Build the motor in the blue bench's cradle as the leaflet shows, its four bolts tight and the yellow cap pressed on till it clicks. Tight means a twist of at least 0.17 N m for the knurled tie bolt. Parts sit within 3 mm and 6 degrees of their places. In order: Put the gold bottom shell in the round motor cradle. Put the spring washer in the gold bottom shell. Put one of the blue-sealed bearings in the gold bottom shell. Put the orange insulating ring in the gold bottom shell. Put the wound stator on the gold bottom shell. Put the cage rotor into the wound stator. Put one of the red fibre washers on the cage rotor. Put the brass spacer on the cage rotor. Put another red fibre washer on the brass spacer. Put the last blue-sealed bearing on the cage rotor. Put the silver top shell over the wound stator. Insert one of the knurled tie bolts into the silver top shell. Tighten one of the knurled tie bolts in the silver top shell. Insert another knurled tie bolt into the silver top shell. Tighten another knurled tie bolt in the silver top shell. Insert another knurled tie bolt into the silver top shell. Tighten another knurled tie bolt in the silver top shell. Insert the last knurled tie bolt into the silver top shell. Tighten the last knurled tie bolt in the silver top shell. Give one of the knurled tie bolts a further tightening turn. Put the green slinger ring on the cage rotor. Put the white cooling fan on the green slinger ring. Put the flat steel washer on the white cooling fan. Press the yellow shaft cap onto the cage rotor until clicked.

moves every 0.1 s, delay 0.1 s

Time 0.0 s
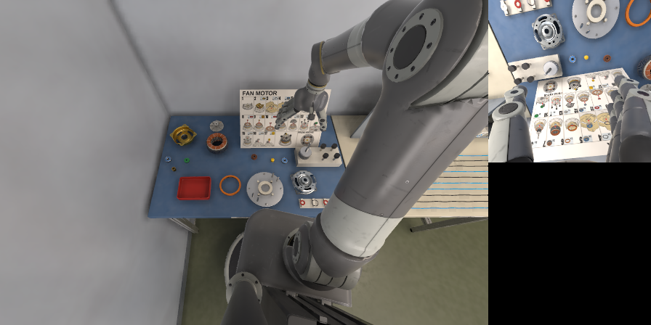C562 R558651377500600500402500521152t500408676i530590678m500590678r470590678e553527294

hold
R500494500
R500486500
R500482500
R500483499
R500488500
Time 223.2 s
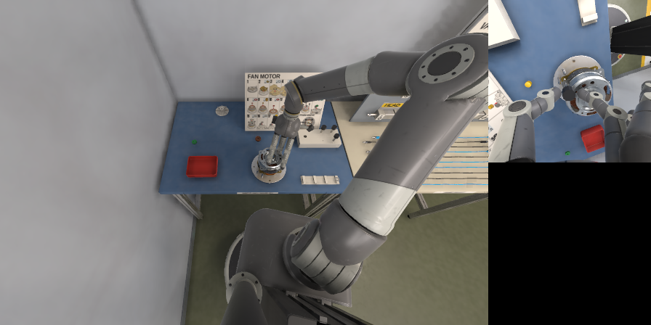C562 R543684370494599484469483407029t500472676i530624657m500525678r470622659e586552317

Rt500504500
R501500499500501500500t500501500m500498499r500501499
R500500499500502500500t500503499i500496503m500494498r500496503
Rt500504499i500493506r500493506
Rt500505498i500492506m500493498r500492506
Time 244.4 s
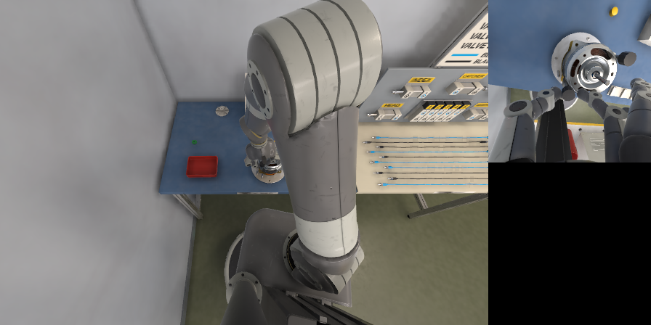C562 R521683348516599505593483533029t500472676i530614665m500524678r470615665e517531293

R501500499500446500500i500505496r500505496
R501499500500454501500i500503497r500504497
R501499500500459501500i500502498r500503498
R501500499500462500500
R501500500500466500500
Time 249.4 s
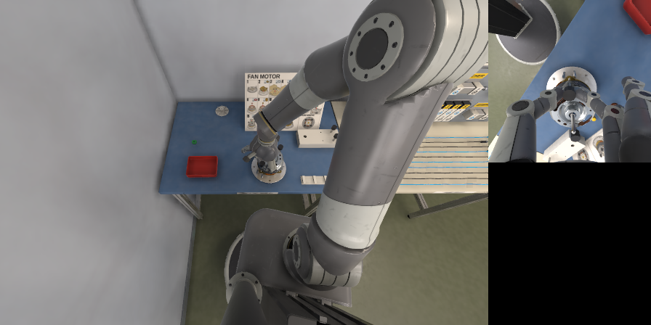C562 R521684348501600501442500581020t500477676i530601674m500520677r470601674e545530300

R500499499507531503500
R499500500501529501500
R499500501500529500500
R499500501500532500500
R499500501500536499500
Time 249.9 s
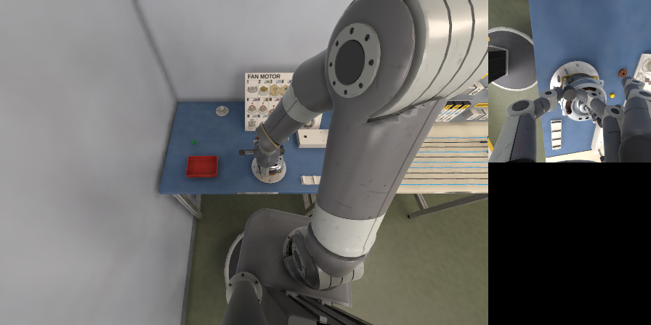C562 R522683348500599517505483598020t500477676i530601674m500521678r470601674e535527293

R499500501500539499500
R499500502500546499500
R500500502500553499500
R500500502500557499500
R500500502500558499500
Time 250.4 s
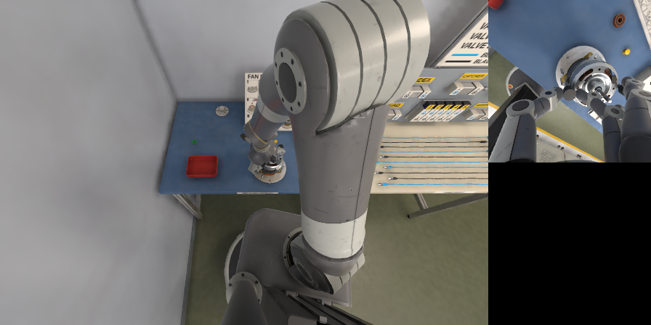C562 R521683348512599510576484563020t500477676i530601674m500521678r470601674e522529292

R501500502500558499500e482509508
R501500501500557500500
R502501500502550507500
R504501499507541515500
R505501498510538517500t500503499i500501499m500493498r500499500
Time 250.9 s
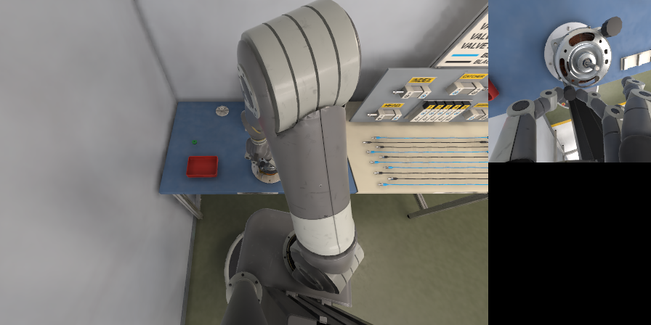C562 R521684348514599496595485471020t500477676i530601674m500521678r470601674e516533295

R503501497510544513500
R501501498509545509500
R501500498505528504500i500499500m500496499
hold
R500500500500501500500
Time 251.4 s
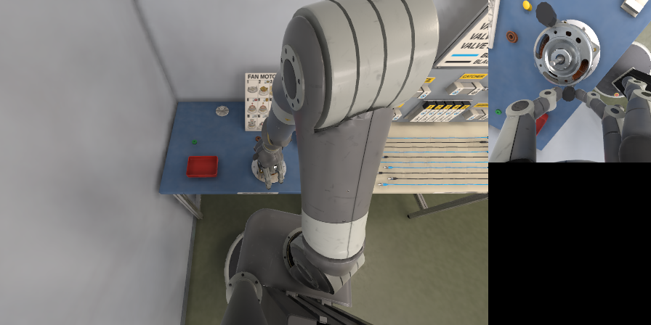C562 R522684347494599512547513413020t500475676i530602673m500519677r470600674e525529292

hold
hold
Rt500504499m500497500
R500500500499495500500t500501500m500499500
R500499501496476498500t500499500m500501500
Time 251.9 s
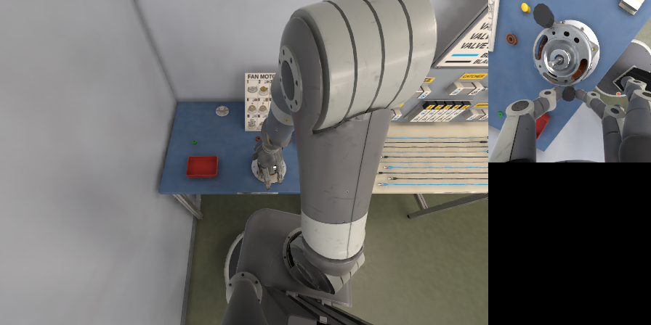C562 R522684347494599512544514411020t500475676i530600674m500519677r470600674e524529292

R500499502493458494500t500498500m500502500
R499500502490455488500t500497500m500502500
R497500502489461483500
R496500501492461484500
R498500500497452490500i500509495m500501500r500509495
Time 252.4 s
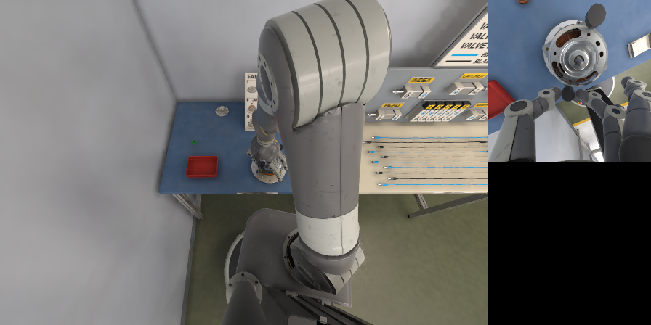C562 R522684348504600499586496450026t500473677i530600673m500522677r470600674e517532295

R501500499499446497500i500513492m500502500r500513492
R502499498500444500500t500500499i500512493r500513492
R500499499501443500500t500501499i500512492r500512492
R500500499501443500500i500510492m500501501r500510493
R500500499500446500500i500508493m500501501r500509493
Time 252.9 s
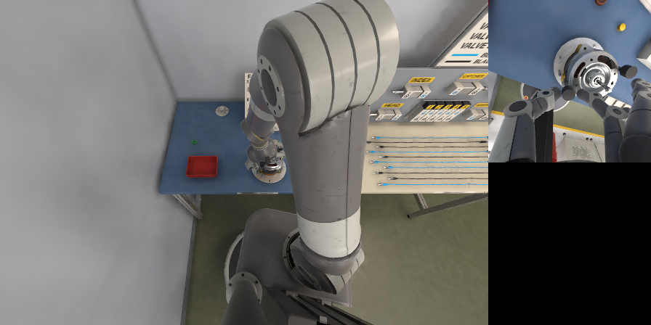C562 R522684348514599509583483553028t500472676i530615665m500524677r470614665e520530292

R501499500500453500500i500506495r500506495
R501499500500459500500i500504497
R501500499500462500500r500502498
R501500500500466501500
R501500501499468501500r500501499
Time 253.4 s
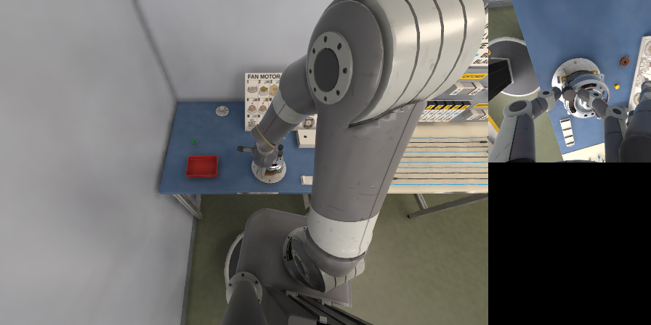C562 R521683348504598517518483597029t500473676i530624657m500525678r470623658e533527293

R501500500499469500500
R500501501494468498500
R499501502487467494500
R498501504484466491500i500501499
R497501502486459490500
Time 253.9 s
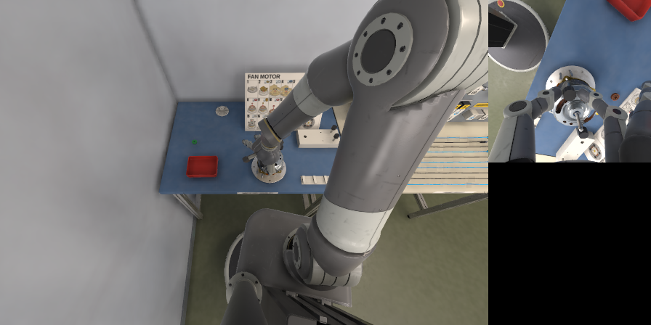C562 R521684348498600507450493587029t500473676i530624657m500525678r470624657e545529299

R498501500490451490500
R499500499495446493500
R499500499499444497500
R500500498501444499500
R501500497501443500500
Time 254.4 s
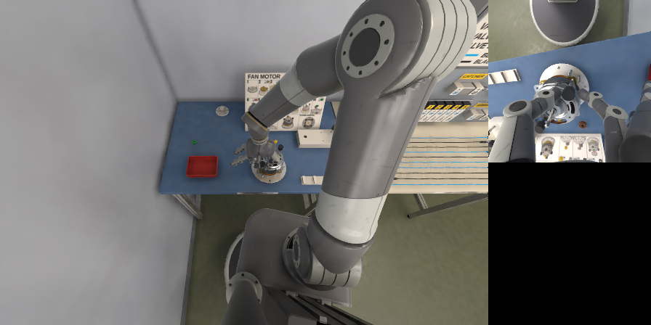C562 R521684348513599498401513511029t500473676i530625656m500525678r470624657e546533306

R501500497500443500500
R501500498500444500500
R501500499501445500500
R502500499501447500500
R502499499500451500500
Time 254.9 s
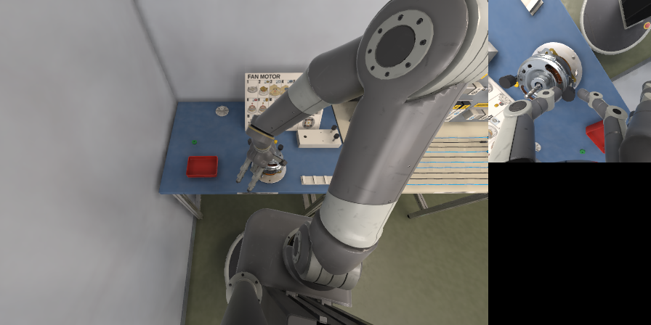C562 R521684347508599512445514417029t500473676i530625656m500525678r470624657e551531302

R502499500500454500500
R501500500500460500500
R501500500500477500500
hold
hold
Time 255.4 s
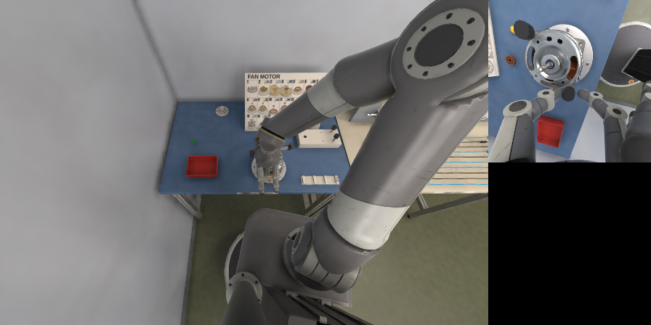C562 R522684347498599514518514403029t500473676i530625656m500525678r470624657e560531301

hold
Rt500505500m500495500
hold
R500500500500501500500t500502500m500499500
Rt500502499i500497502m500497498r500498502
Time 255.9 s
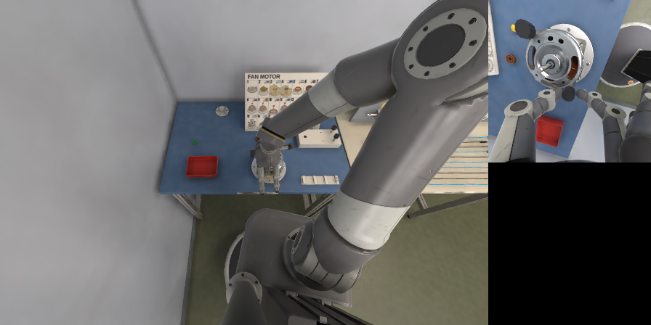C562 R522684347498599514518514403025t500474676i530625656m500523678r470624657e561531301

R500500499500501500500t500503498i500493506m500494497r500493506
R500501500500502500500i500493506
R500500500t500505499i500492506m500494499r500492506
R500500500500504500500i500492506r500492506
R499500500500519500500i500492506r500492506
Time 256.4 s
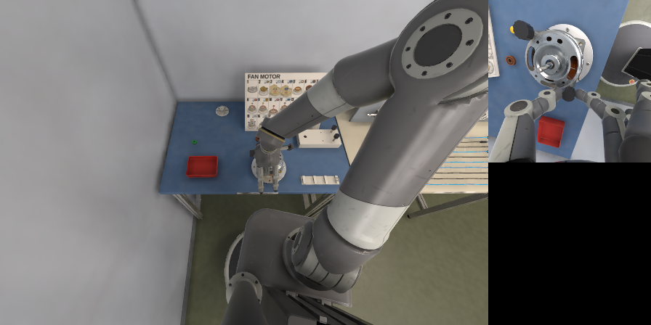C562 R522684347498599514515514402021t500475675i530617663m500520677r470617663e560531301

R499500500500536500500t500504499i500492505m500496499r500492505
R498500500500546500500i500492505m500497499r500494504e482499502
R498500501500550500500m500496499r500496503
R499500501500552500500t500505498i500495503m500495498r500495503
R499500501500555500500i500496502m500494498r500497502
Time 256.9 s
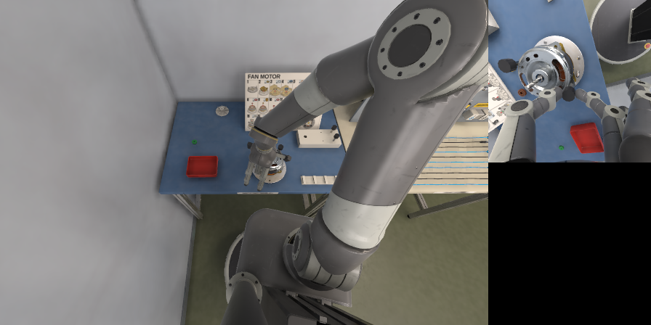C562 R521684347506599513460514410021t500475676i530607670m500520677r470608670e552531302

R499500501500557500500t500505499i500496502
R499500502500557500500r500498501
R500500502500557500500
R500500502500557500500
R501500502501556502500
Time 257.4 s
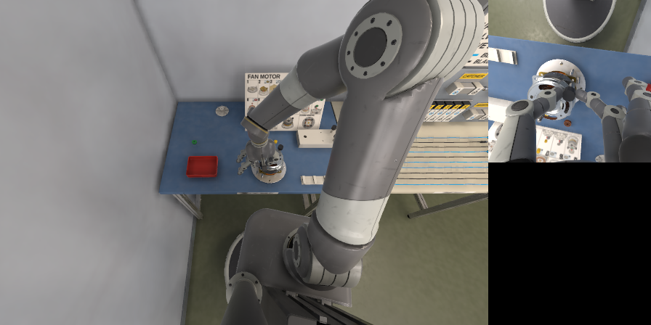C562 R521684348513599500401513504021t500476676i530601673m500520677r470603673e546533306

R502500501504555506500i500499501r500498501
R502499500508550510500
R502499498513542511500
R502499497517536510500
R501499497514533507500
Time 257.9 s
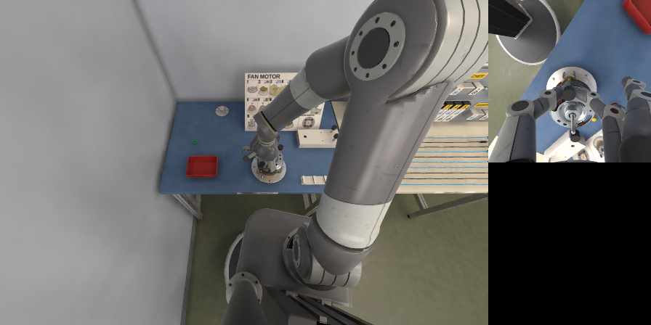C562 R521684348499600503448497585020t500476676i530601674m500520677r470601674e545530301

R500500499506531503500
R499500500501529501500
R499500501500529500500
R499500501500532500500
R499500501500536499500
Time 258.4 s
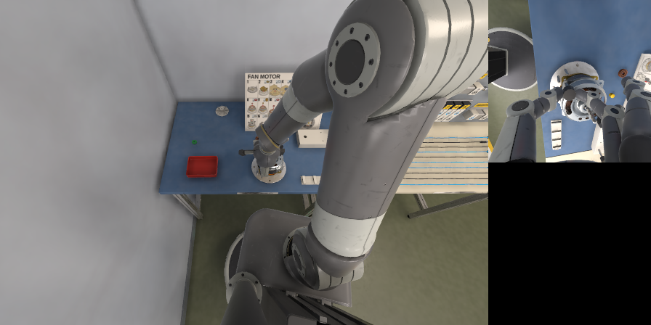C562 R522684348500599517506483598020t500477676i530600674m500520678r470601674e536527294

R499500501500539499500
R499500501500546499500
R500500501500553499500
R500500502500556499500
R500501501500557499500
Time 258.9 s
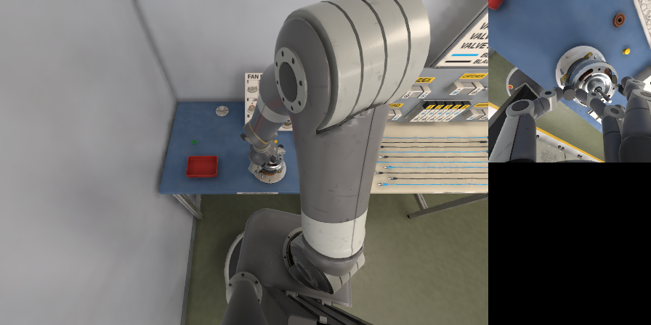C562 R521684348513599510577484562020t500476676i530600674m500520678r470601674e522529293

R501501501500557499500
R501500501500556500500
R502501500502550507500
R503501499507541515500
R504501498510538517500
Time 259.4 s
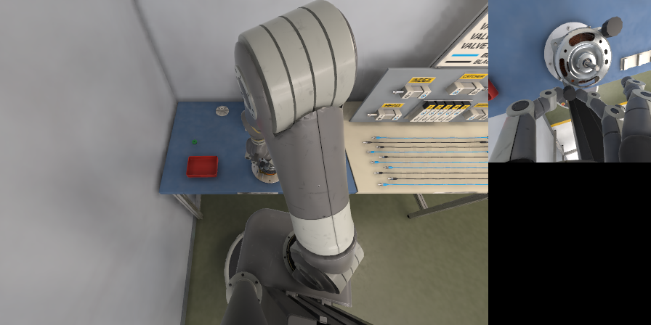C562 R521684348514599496595485472020t500477676i530600674m500521678r470601674e515533295

R503501497511544513500
R501501498509545508500
R500500498505528504500
R501500499
hold
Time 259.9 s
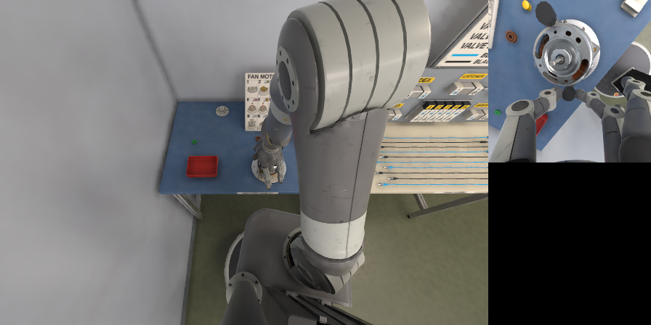C562 R522684347494599512545513412020t500475676i530600674m500519677r470601674e524529292

Rt500505498i500501499m500496499r500501499
Rt500503499m500497500
Rt500501500i500501500m500499500r500501500
R500500500500494500500t500499500i500500501m500501500r500500501
R500499501496474497500t500498500i500499501m500502500r500499501
R500499502492457493500t500497500m500503500
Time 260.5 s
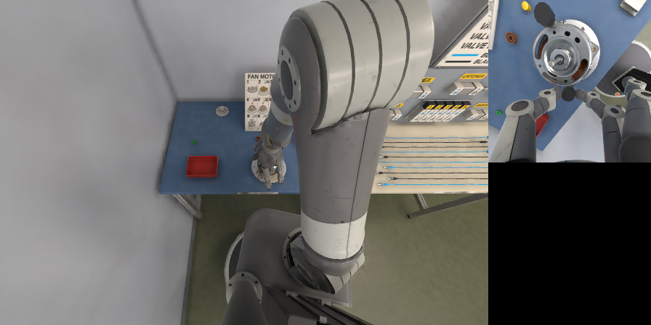C562 R522684347494599512548513413022t500474677i530602673m500520677r470602673e524529292

R498500502490456488500
R497500502489462483500e470512506
R497499501492460484500i500509494m500501500r500509494
R499499501497452491500t500501499i500515491m500502500r500514491
R501500499500445497500i500516489r500515490
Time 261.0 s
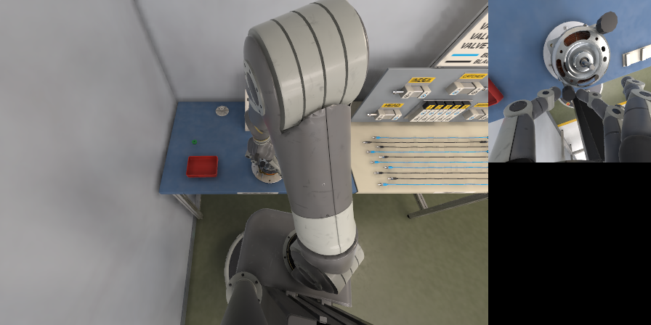C562 R522684348514599496595486473028t500471677i530602673m500523677r470602673e515533295

R501500498500443500500i500514490m500502501r500515489
R500500499500443500500i500505495r500511492
R500500500500443500500i500505496
R501500499500447500500i500506495r500503497
R501499499500454501500
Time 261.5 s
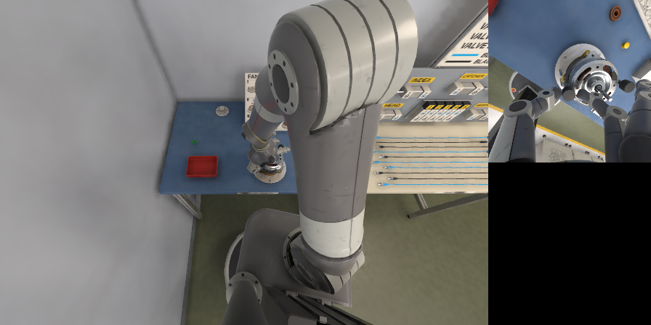C562 R522684348512599512568483572029t500473676i530619662m500525678r470623658e523529293

R501499500500459501500r500503497
R501500500500463500500r500503497
R501500500500467500500i500501499
R500500500500468501500
R501500500499469500500r500503497
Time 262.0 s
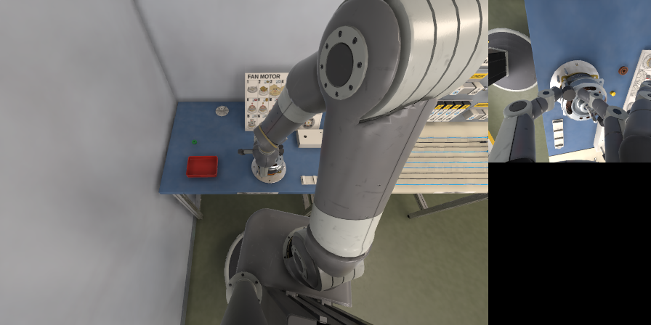C562 R522684348500599517497483599029t500473676i530623658m500525678r470620661e536527294

R501500501493469497500i500502498
R499501502487468494500r500503497
R498501503484467492500r500503497
R497501502486460490500r500503497
R497501501490451490500i500503497r500503497
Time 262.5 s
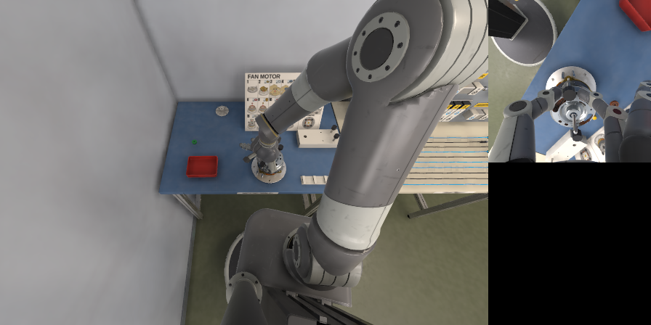C562 R521684348501600500439500579029t500473676i530623659m500525678r470618663e546531302

R498501499495446493500r500503497
R499500498499444497500
R501500497501443499500r500505496
R501500497501443500500r500506495
R500500498500443500500
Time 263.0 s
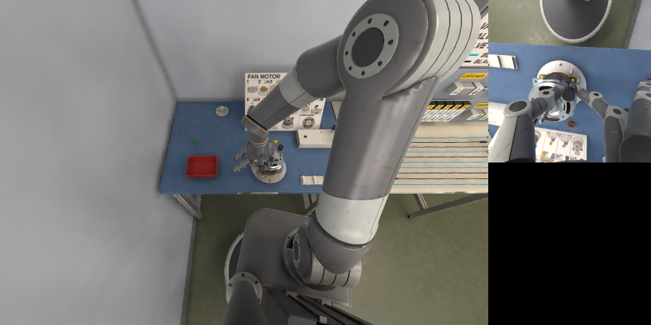C562 R521684348514599500401514500029t500473676i530622659m500525678r470615665e546533305

R501500499500444500500r500505496
R502500499500445500500r500505496
R502499499500447500500r500505496
R502500499500450500500r500503497e522500497
R502500500501454501500
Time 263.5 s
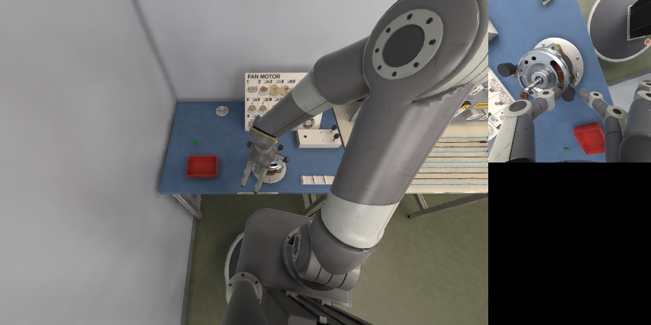C562 R521684347506599512463514408029t500473676i530622659m500525678r470623659e553531302

R502500500500461501500
R501500500500477500500
hold
hold
hold
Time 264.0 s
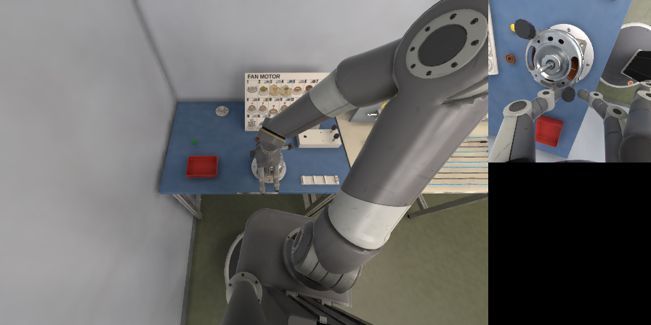C562 R522684347498599514518514403029t500473676i530622659m500525678r470625657e562532302

Rt500505500i500502498m500495500
hold
R499500500500501500500t500501500m500499500
Rt500502499i500502499m500497498r500497502
R500500499500501500500t500503498i500497502m500495497r500493506
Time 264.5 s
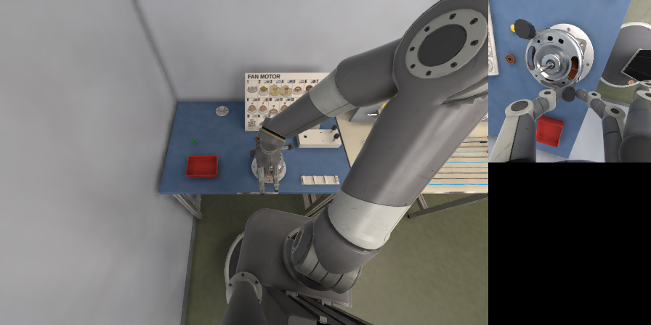C562 R522684347498599514517514402023t500475676i530621660m500522678r470625657e562532302

R500500500500501500500i500494505r500493506
R500499500500501500500t500505499i500492506m500494499r500492506
R500499500500504500500i500492506m500495499r500492506
R499499499500520500500i500493505r500492506
R499500500500536500500i500493505r500492505
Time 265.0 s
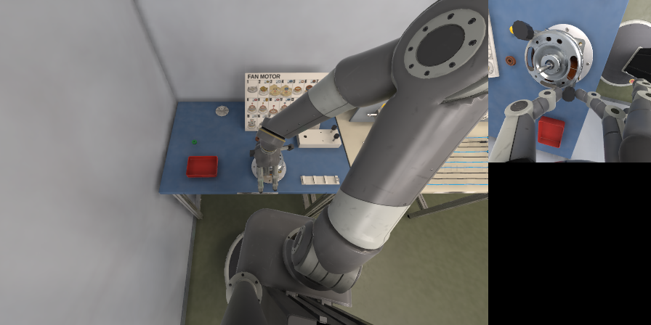C562 R522684347498599514515514402022t500475676i530615665m500520677r470616664e561532302

R498500500500545500500m500496499r500492505
R499500500500550500500t500505499m500495499r500494504
R499500501500553500500r500494503
R499500501500555500500
R499500501500557499500
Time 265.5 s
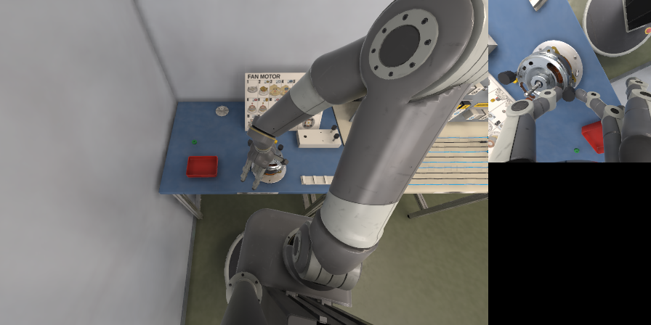C562 R521684347509599511434514426021t500476676i530607671m500520677r470604672e550531303

R499500502500557499500
R500500502500557500500
R500500502500557500500
R501500502501557503500
R502500501504555507500m500494498r500499501
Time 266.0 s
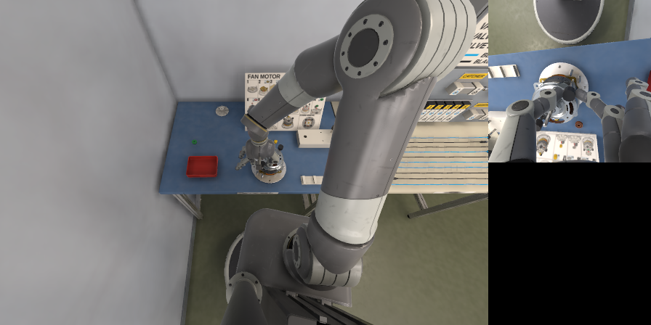C562 R521684348514599497404514525021t500476676i530607671m500520678r470601673e544533307

R503499499508550510500
R503499498513542511500
R502499497517536510500
R501499498514533507500
R500500499506531503500
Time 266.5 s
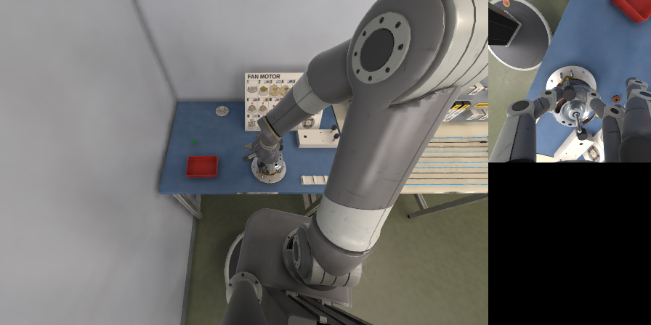C562 R522684348496599510460489591020t500477676i530607671m500520678r470600674e544529298

R499500500501529500500
R499500500500529500500
R499500500501532500500
R499500501500536499500
R499500501500539499500
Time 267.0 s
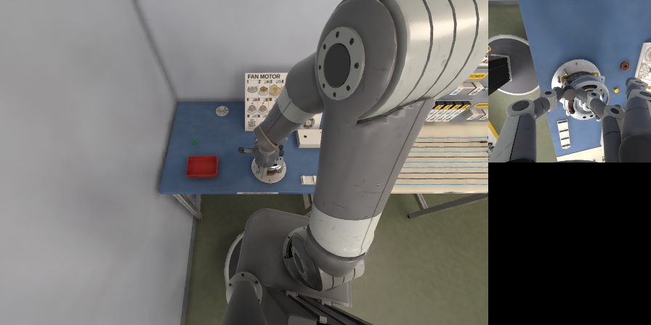C562 R522684348502599517518483597020t500477676i530607671m500521678r470600674e533528293

R499500501500546500500
R500500501500553500500e477506501
R500500502500556499500
R500500502500557499500
R500500501500557499500
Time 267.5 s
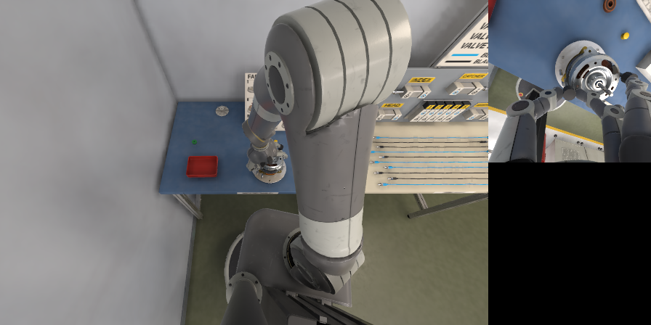C562 R522684348514599507588484544020t500476676i530607671m500520678r470600674e520530293

R501500501500557500500
R502501501502550507500
R503501499507541515500
R505501498510538517500
R503501497511544513500
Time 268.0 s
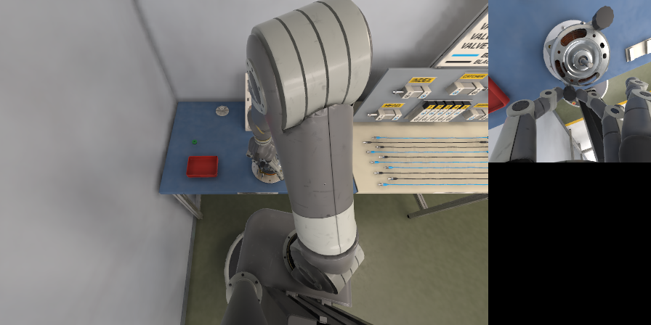C562 R522684348505600498586495450020t500477676i530607671m500520677r470600674e519532295

R501500498509545508500
R500500498505528504500
R501500499
hold
Rt500504498i500501499m500498500r500502499
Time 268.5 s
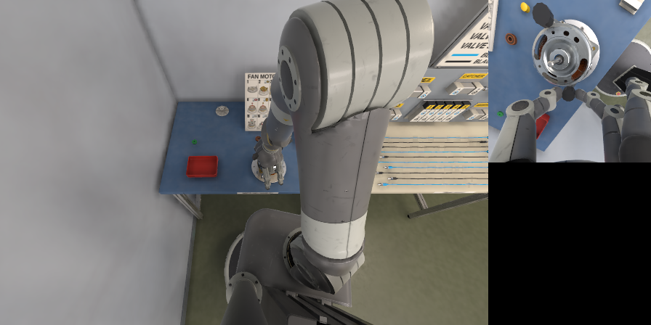C562 R522684347494599512544514411020t500475676i530607671m500519677r470600674e524529292

Rt500503499
Rt500501500m500499500r500501500
R500500500500494500500t500499500i500500501m500501500r500499501
R500500501497475497500t500498500m500502500r500498501
R500499502493458494500t500497500m500503500
R498499502490457489500
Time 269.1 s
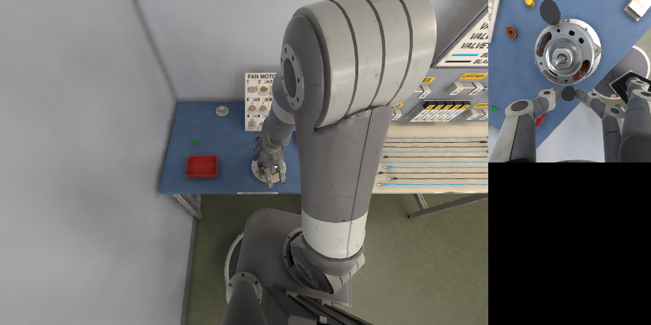C562 R522684348494599509559511420024t500473677i530608670m500520677r470601674e524529293

R497499502489464483500i500501499r500502499
R497500501492463483500t500500499i500509493m500502500r500513492
R498500501496454490500i500511492r500516490
R501500499499447497500i500513490m500502501r500516489
R502500498500445500500i500510492r500513490
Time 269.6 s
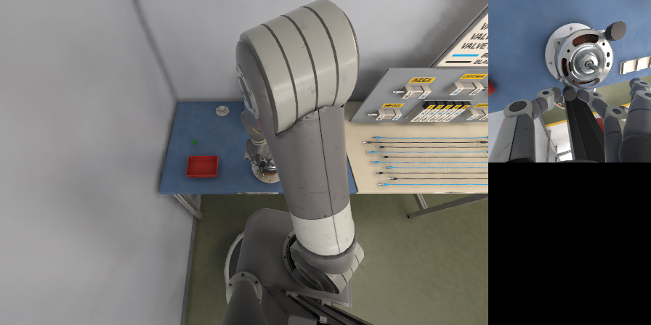C562 R522684348515599497596485478028t500472676i530611668m500523677r470607670e515533295

R500500499501444500500i500507494r500509493
R499500499501444500500
R500499499500447500500r500503498
R501499499500453500500i500501499r500501499
R501500500500458500500
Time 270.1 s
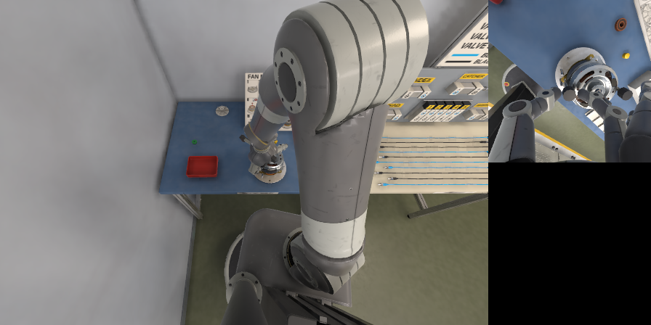C562 R522684348510599514557483580030t500472676i530624658m500525678r470624658e525529292

R501500500500462500500r500501498
R501500500500466501500r500503497
R501500500500468501500r500504496
R501500500498469500500
R500500501494470498500
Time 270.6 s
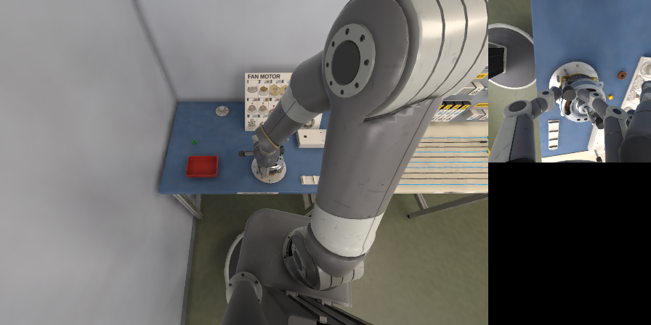C562 R522684348498598517489483598030t500472676i530624657m500525678r470621660e537527294

R500500502491471496500
R499501503489472496500e519510520
R498501502488467493500
R498501502487457488500
R497501500491450489500
